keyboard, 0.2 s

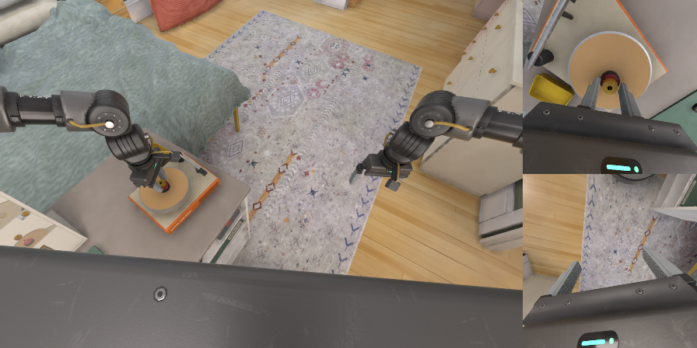R 362 619 338, 0 100 0, -100 0 8, 110. L -308 636 337, 0 100 0, -10 0 -100, 34. Base. Camera 754, 2 86 51, 100 -2 0

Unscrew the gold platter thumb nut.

L> f1 w1 e23
